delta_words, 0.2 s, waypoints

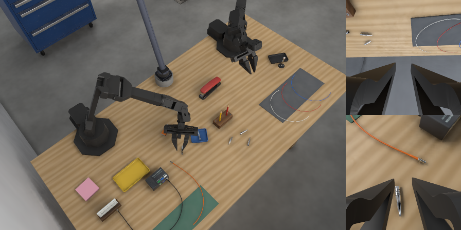R -33 1217 586, -8 82 -56, -99 -3 11, 21. L 312 1070 902, 37 71 -60, 85 0 52, 18. Camera 1265, -5 85 53, 100 5 0

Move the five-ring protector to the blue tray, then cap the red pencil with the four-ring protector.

R right 6 down 8 away 4 tipnear 3 ccw 4 close 1 L right 0 close 1
